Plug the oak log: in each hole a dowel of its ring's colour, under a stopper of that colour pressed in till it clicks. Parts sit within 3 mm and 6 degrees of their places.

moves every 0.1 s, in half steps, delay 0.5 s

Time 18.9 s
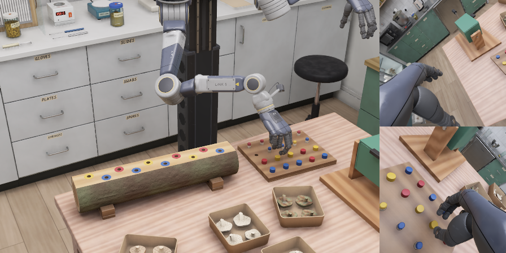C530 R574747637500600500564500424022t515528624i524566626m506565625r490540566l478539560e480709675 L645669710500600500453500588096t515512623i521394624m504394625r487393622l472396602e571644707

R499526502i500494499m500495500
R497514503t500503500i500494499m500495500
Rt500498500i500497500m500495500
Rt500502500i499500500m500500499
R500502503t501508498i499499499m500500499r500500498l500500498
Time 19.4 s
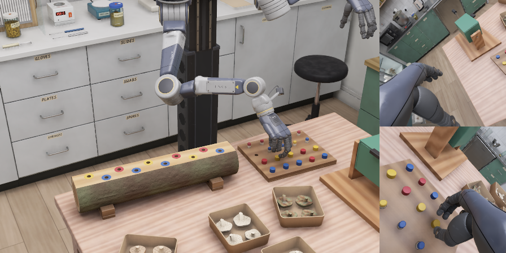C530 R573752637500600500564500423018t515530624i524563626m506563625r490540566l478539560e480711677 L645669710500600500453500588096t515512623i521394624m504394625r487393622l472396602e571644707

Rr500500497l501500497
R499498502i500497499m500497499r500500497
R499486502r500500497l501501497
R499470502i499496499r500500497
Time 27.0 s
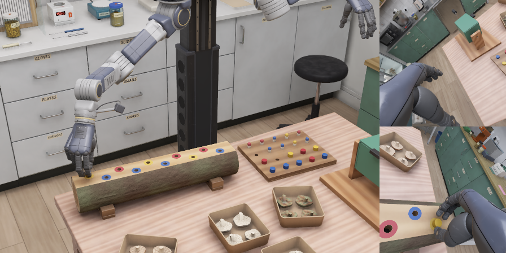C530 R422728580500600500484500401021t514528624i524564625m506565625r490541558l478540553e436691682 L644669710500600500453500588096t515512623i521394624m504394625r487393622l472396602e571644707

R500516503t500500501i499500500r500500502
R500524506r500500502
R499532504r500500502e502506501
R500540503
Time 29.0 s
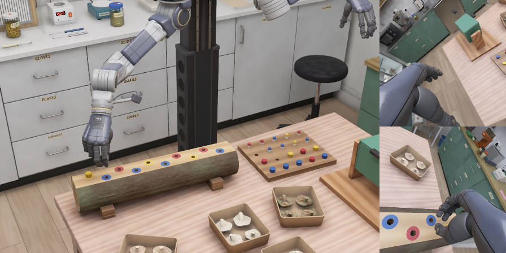C530 R441722586500600499488499401013t515534623i523562625m506561625r490540565l479539559e435695686 L645669711500600500453500588096t515512623i521394624m504394625r487393622l472396602e571644707

R596500551501480498500r500500502e515520505
R595502550501478498500m500501500e516518503
R595502550501478498500e517516499
R595502550500476500500e518514497
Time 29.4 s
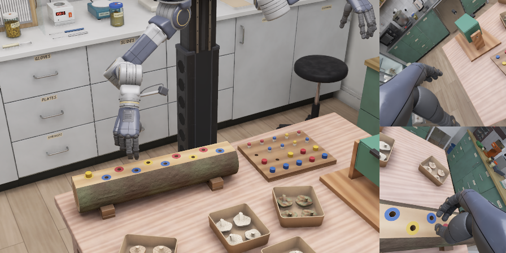C530 R461723596499600499500499400010t515535623i523561625m506560625r490540564l479539558e436702691 L644669710500600500453500588096t515512623i521394624m504394625r487393622l472396602e571644707

R595502550500476500500e519512493
R593502551501478498500e522510490
R593504551501478498500e525510487
R593504548500476500500e527506484
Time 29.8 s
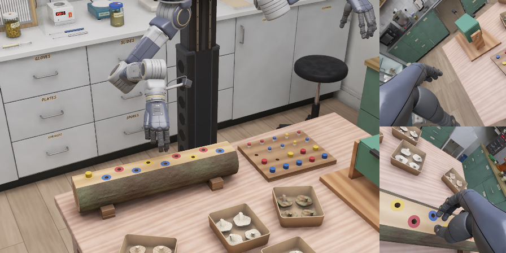C530 R483723607500600500516500401014t515532625i523561625m506562625r490540566l478539560e440706692 L644669710500600500453500588096t515512623i521394624m504394625r487393622l472396602e571644707

R593506548500476500500e528504482
R595508550500478500500e531504479
R593510548500480500500e535504477
R592510550500480500500e538504477
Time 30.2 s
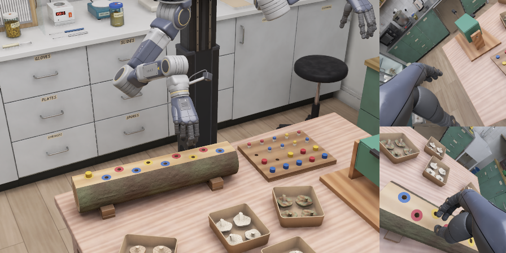C530 R503724617500600500533500406014t515532625i523561625m506562625r490540566l478539560e444709690 L644669710500600500453500588096t515512623i521394624m504394625r487393622l472396602e571644707

R592512550501482498500e541502477
R592514550501484498500e546502477
R593518548500486500500e551502478
R592524547498486499500e551502481
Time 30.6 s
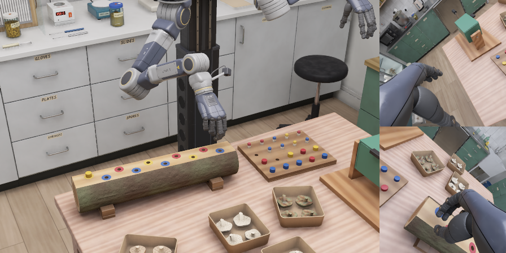C530 R524726628499600500549500413014t515532625i523561625m506562625r490540566l478539560e451710686 L644669710500600500453500588096t515512623i521394624m504394625r487393622l472396602e571644707

R589530547498488499500
R584536546500492500500
R570546539500496500500
R553554530
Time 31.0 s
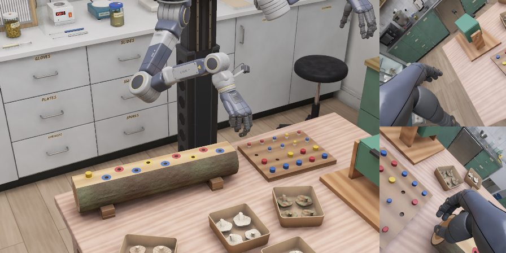C530 R545730638499600500560501420014t515532625i523561625m506562625r490540566l478539560e461711681 L644669710500600500453500588096t515512623i521394624m504394625r487393622l472396602e571644707

R531548519500498497500
R512536508e502508507
R500518503e497500500
R497504500
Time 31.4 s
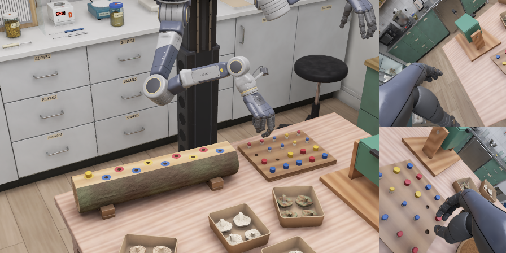C530 R563738647499600500565501424014t515532625i523561625m506562625r490540566l478539560e473713679 L645669710500600500453500588096t515512623i521394624m504394625r487393622l472396602e571644707

hold
hold
hold
hold
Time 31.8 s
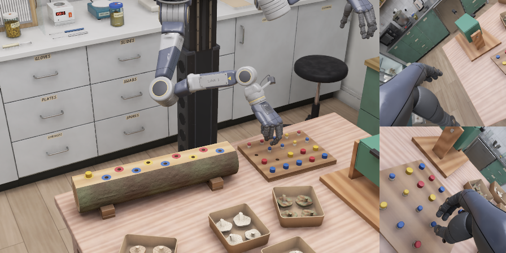C530 R568747650500600500566500424014t515532625i523561625m506562625r490540566l478539560e475715681 L645669710500600500453500588096t515512623i521394624m504394625r487393622l472396602e571644707

hold
R497500500
hold
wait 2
R499516504
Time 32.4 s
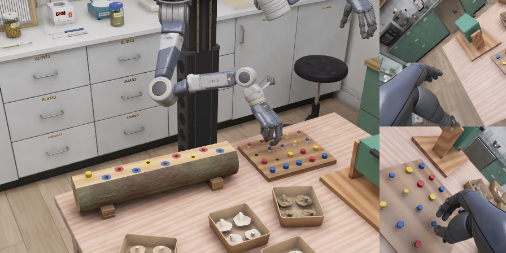C530 R568747650500600500566500425014t515532625i523561625m506562625r490540566l478539560e474715681 L645669710500600500453500588096t515512623i521394624m504394625r487393622l472396602e571644707

R499532504t500505500i500496500m500495500
R500534503t500506500i500495500
R499526502t500506500i500495500m500494500
R499514502t500506500i500495500m500494500
R499504502t500504498i500498499m500498499
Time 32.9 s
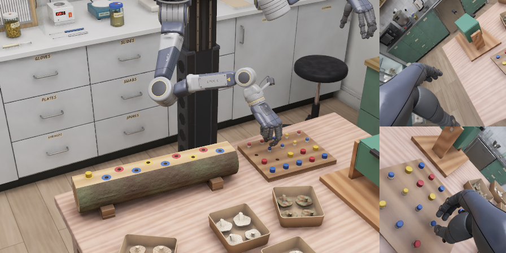C530 R568747649500600500566500425014t515532625i523561625m506562625r490540566l478539560e474715682 L645669710500600500453500588096t515512623i521394624m504394625r487393622l472396602e571644707

Rt501509496i499497498m500498497r500500498l501500498
Rr500500497
Rm500498499r500500497l501500497
R499496502t501506498i499496499r500500497
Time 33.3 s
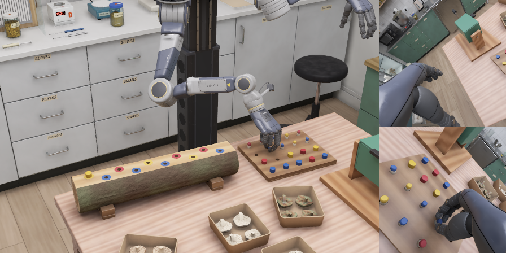C530 R568754650500600500566500425005t515536625i524557626m506557626r490540566l478539560e474718684 L645669710500600500453500588096t515512623i521394624m504394625r487393622l472396602e571644707

R499484502m499497499r500500497l500500498
R499470502r500500497l500500498
R499446502
R493426499m500497499r500501498l500501498
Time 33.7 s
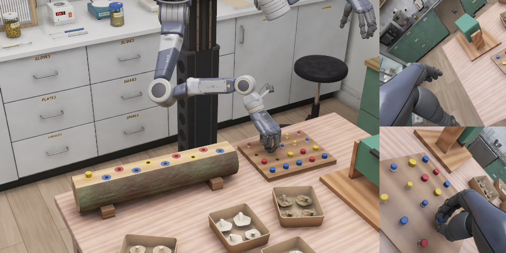C530 R568754650500600500566500425004t515538624i524558625m507557625r490540564l479539558e474718685 L645669710500600500453500588096t515512623i521394624m504394625r487393622l472396602e571644707

R472418489500502500500e492466467
R451418477502504501500e477468472
R431430464502506501500i499495498r499501499l500501499e465478486
R419446459500510500500e454484498
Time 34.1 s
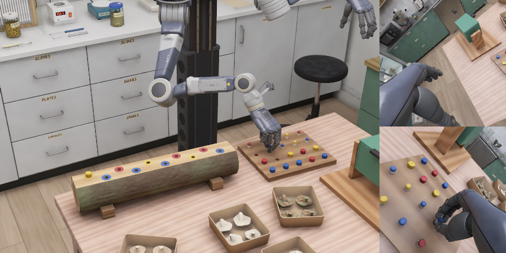C530 R567750650500600500566500425004t515538624i524558626m506557625r490540560l479539555e474716682 L645669710500600500453500588096t515512623i521394624m504394625r487393622l472396602e571644707

R413458457500512500500
R412464456499514502500m500498499r500501499
R410472454499518502500
R410478454500518500500e456492515
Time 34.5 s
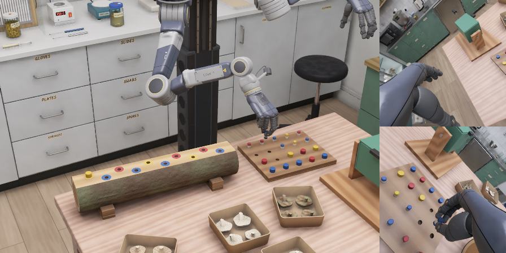C530 R560732646500600500564500423004t515538624i524558626m506556625r490541559l479540553e469710677 L645669710500600500453500588096t515512623i521394624m504394625r487393622l472396602e571644707

R408480453500520500500e457490513
R406482453500522500500e461492514
R407486455500522500500e466492515
R408488453499524502500
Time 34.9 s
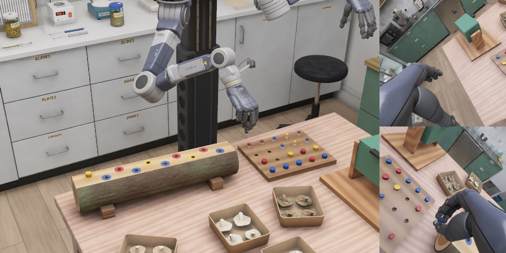C530 R540723635500600500556500417003t515538624i524557625m506556625r490542558l478541553e459709680 L644669710500600500453500588096t515512623i521394624m504394625r487393622l472396602e571644707

R408490453499524502500
R407492455500524500500
R407492455500524500500e475486508
R408492453499524502500
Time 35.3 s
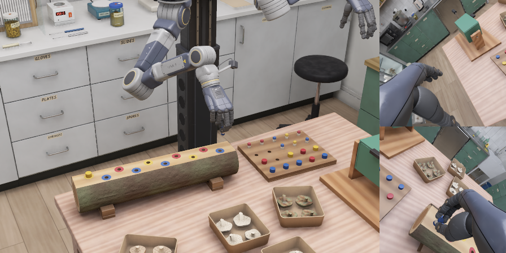C530 R520719625501600500542500409003t515538624i524557625m506556625r490542558l478541553e449707684 L644669710500600500453500588096t515512623i521394624m504394625r488393622l472396602e571644707

R408494453499522502500
R408494453500522500500
R407496455500520500500e481480497
R407498455499518502500e483476496
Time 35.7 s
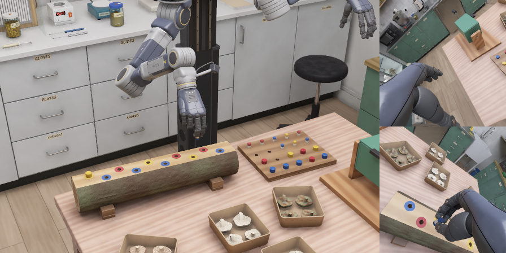C530 R499718614501600500524500403003t515538624i524557625m506556625r490542558l478541553e443706687 L644669710500600500453500588096t515512623i521394624m504394625r487393622l472396602e571644707

R407498455499518502500e485476493
R407496455499516502500
R408498453499514502500
R411498453499510502500
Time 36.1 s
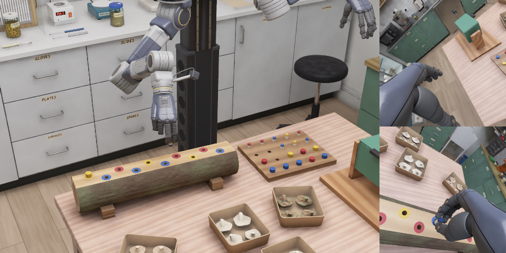C530 R478717603501600500507500400003t515538624i524557625m506556625r490542558l478541553e439702688 L644669710500600500453500588096t515512623i521394624m504394625r487393622l472396602e571644707

R417496458498506499500
R426496463497504500500
R444498473t500506498e496470483
R465498483499502502500
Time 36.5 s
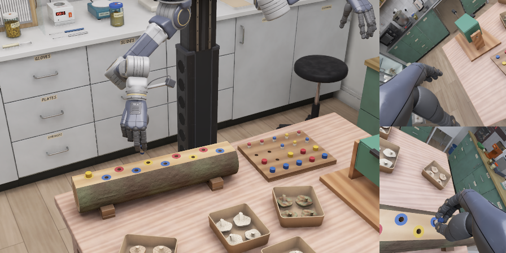C530 R457717592500600500495500400003t515538624i524557625m506556625r490542558l478541553e437697685 L644669710500600500453500588096t515512623i521394624m504394625r487393622l472396602e571644707

R484498494
R497500500
hold
R502500504
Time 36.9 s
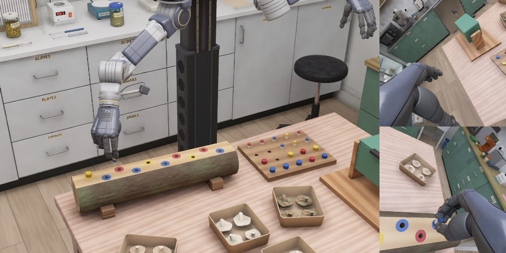C530 R439717582500600500490500401003t515538624i524557625m506556625r490542558l478541553e436690682 L644669710500600500453500588096t515512623i521394624m504394625r487393622l472396602e571644707

hold
hold
hold
hold
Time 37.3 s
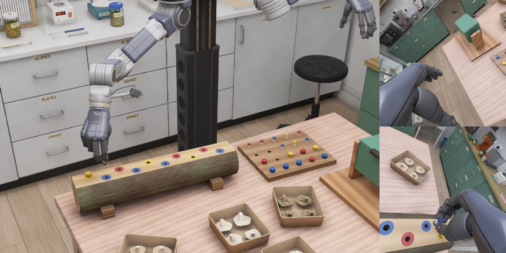C530 R435717580500600500489500401004t515538624i524557625m506556625r490542558l478541553e436689681 L644669710500600500453500588096t515512623i521394624m504394625r487393622l472396602e571644707

hold
R503498505
hold
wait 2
R503516500
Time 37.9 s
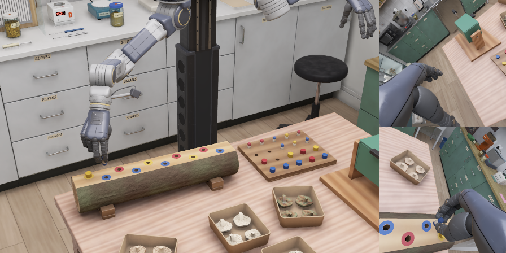C530 R435717580500600500489500401004t515538624i524557625m506556625r490542558l478541553e436689681 L644669710500600500453500588096t515512623i521394624m504394625r487393622l472396602e571644707

R501534498
R503538500
R502534501
R500526503
R500520506
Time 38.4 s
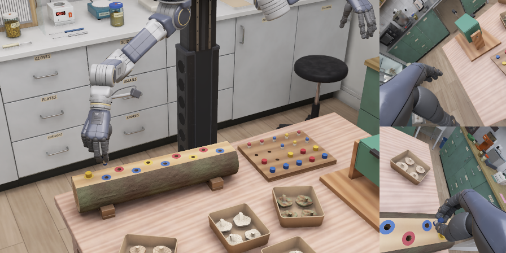C530 R435718580500600500489500401004t515538624i524557625m506556625r490542558l478541553e436690681 L644669710500600500453500588096t515512623i521394624m504394625r487393622l472396602e571644707

R502514504
R500510503
R500506503
hold
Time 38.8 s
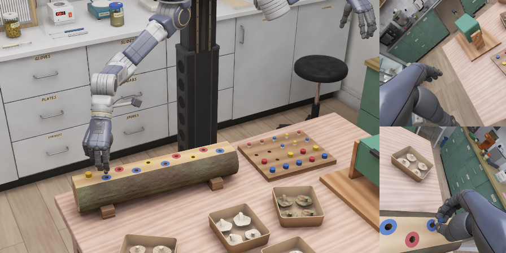C530 R436726580500600500489500401004t515538624i524557625m506556625r490542558l478541553e438693682 L644669710500600500453500588096t515512623i521394624m504394625r487393622l472396602e571644707

hold
hold
R500502503
R500508503t501504499i499496499m500499500
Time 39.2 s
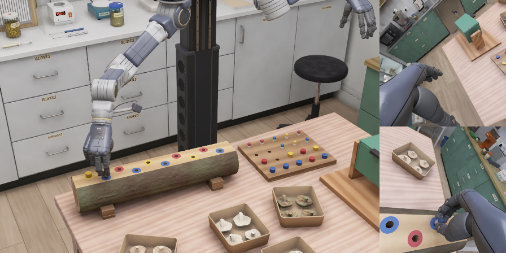C530 R436730580500600500489500401004t515538624i524557625m506556625r490542558l478541553e438695683 L644669710500600500453500588096t515512623i521394624m504394625r487393622l472396602e571644707

R502508504t500501500i500499500
Rt500499500i500501500m500501500
Rt500498500i500502500m500502500
R502490501t500497500i500503500m500504500
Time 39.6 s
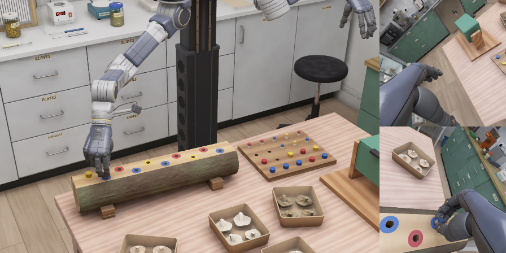C530 R436730580500600500489500401004t515538624i524557625m506556625r490542558l478541553e438695683 L644669710500600500453500588096t515512623i521394624m504394625r487393622l472396602e571644707

R505474504m500503500
R513460506t500497500i500503500m500503500r500499502l500499501
R542460515500498500500t501494500i500505500m500506500r500498503l500499504
R574468527500496500500i500505500r500497504e500508506
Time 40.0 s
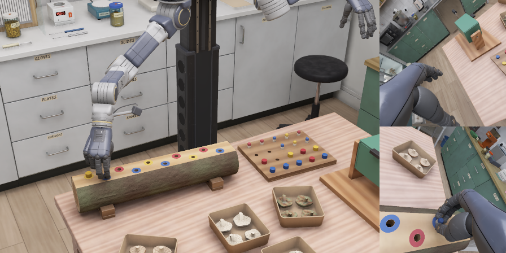C530 R436732580500600500489500401006t514536624i524558625m506557625r490542558l478541553e438696683 L644669710500600500453500588096t515512623i521394624m504394625r487393622l472396602e571644707

R593482533500494500500r500498503l500500503e505514507
R600492533500492500500r500500502e513520503
R606498533501488498500r500500502l500500502e518522500
R605500535501484498500r500500502e520518496
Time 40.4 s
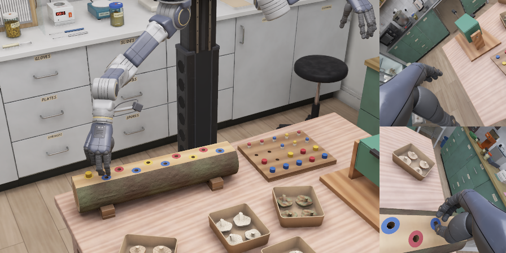C530 R438726580500600500489500401013t514533624i524561625m506561625r490541559l478541553e438695683 L644669710500600500453500588096t515512623i521394624m504394625r487393622l472396602e571644707

R605498535500482500500r500500502e521514494
R605498535500482500500e523512491
R603500533500480500500r500501502l501499501e526510488
R605502535500478500500e526508485
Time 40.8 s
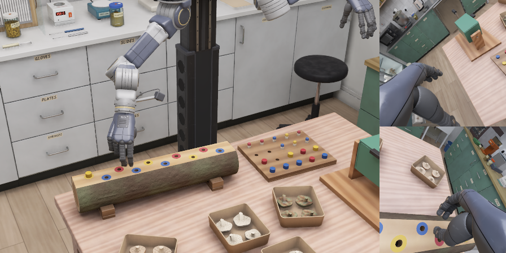C530 R459723587500600499495499400022t515528624i524566625m506566625r490539563l478540557e440699684 L644669710500600500453500588096t515512623i521394624m504394625r488393622l472396602e571644707

R605502535501478498500
R603502533501478498500
R603504533500476500500
R603506533500476500500e534498479
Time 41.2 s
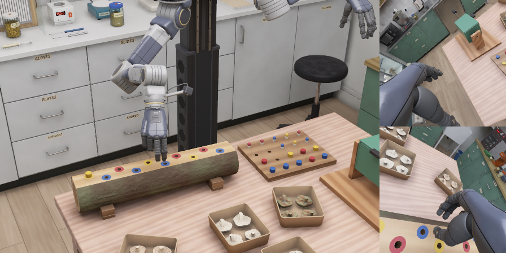C530 R482723594500600499508499400022t515528624i524566625m506566625r490539565l478540558e445702683 L644669710500600500453500588096t515512623i521394624m504394625r487393622l472396602e571644707

R603508533500478500500e535496477
R603508533500478500500e539498479
R602512535500480500500e544500480
R602516535500482500500e548498481
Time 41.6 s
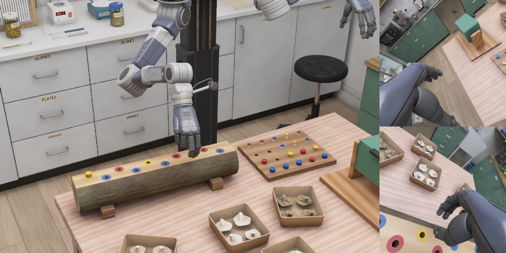C530 R505724601500600500525500403022t515528624i524566625m506566625r490540566l479539559e452704680 L644669710500600500453500588096t515512623i521394624m504394625r487393622l472396602e571644707

R602520535498482499500e553498482
R600524533498484499500e554500483
R597532531501488498500e557502486
R592540528501490498500e557502491
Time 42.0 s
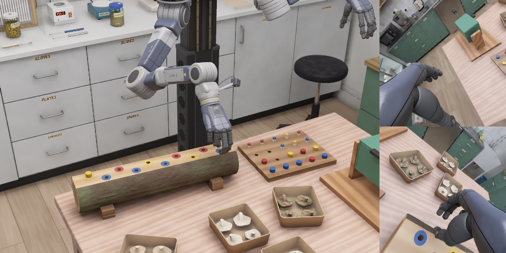C530 R528726608499600500542500409022t515528624i524566625m506566625r490540566l479539559e460704675 L644669710500600500453500588096t515512623i521394624m504394625r487393622l472396602e571644707

R576550525498494499500
R558558521498496499500
R532552512
R510538506
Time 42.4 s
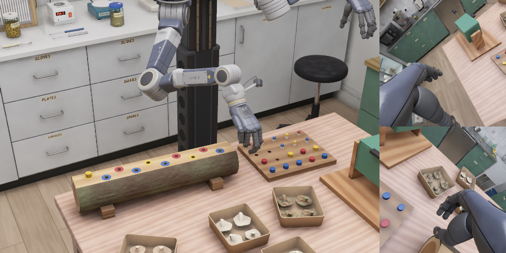C530 R551732615500600500553500415022t515528624i524566625m506566625r490540566l479539559e472704671 L644669710500600500453500588096t515512623i521394624m504394625r487393622l472396602e571644707

R500520503
hold
hold
hold
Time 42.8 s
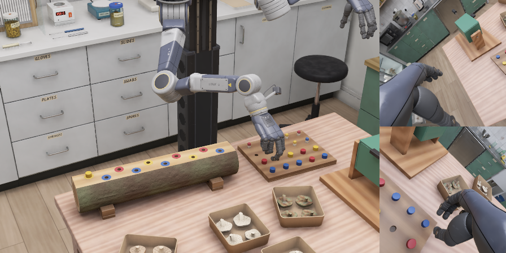C530 R567743619500600500557500418022t515528624i524566625m506566625r490540566l479539559e481706672 L645669710500600500453500588096t515512623i521394624m504394625r487393622l472396602e571644707

hold
hold
R497500500
hold
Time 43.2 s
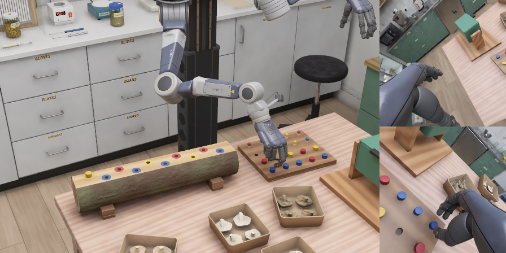C530 R567747620500600500557500418022t515528624i524566625m506566625r490540566l479539559e481707673 L645669710500600500453500588096t515512623i521394624m504394625r487393622l472396602e571644707

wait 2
R499516504
R498532506t500504500i500496500m500496500
R497534503t500505500i500495500m500495500
R499526502i500495500m500495500
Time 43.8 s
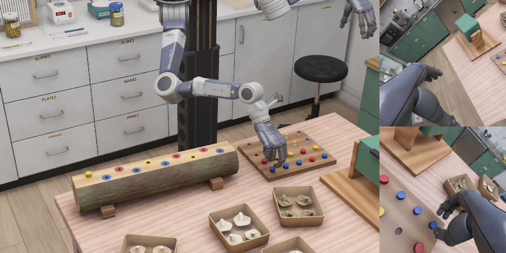C530 R567748619500600500557500418022t515528624i524566625m506566625r490540566l479539559e481707673 L645669710500600500453500588096t515512623i521394624m504394625r487393622l472396602e571644707

R500514503t500504500i500495500m500495500
Rt500499500i500494500m501500500
Rt500503499i499499499m500499499
R499500502t501508497i499498498m500498498r500500497l500500498
